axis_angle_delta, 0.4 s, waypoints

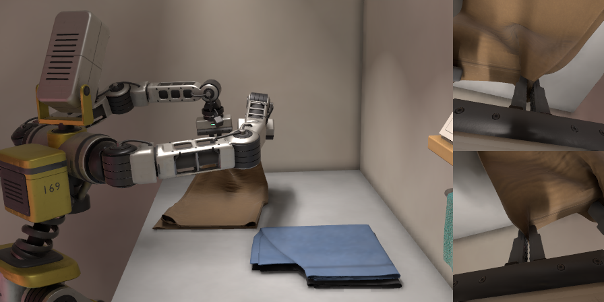R 607 -161 912, 39 45 -81, -70 71 6, 5. L 525 -78 903, 13 3 -99, -66 75 -6, 8. Base. Camera -721 -1302 1350, 70 67 -24, 68 -73 -4

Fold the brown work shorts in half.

right position: -3.7 -3.4 3.0; rotation: 0.58 -0.81 -0.07 3.8; gripper: 0.5
left position: -3.7 -3.4 3.0; rotation: 0.92 -0.22 0.31 1.3; gripper: 0.5
base: 0.0 0.0 0.0
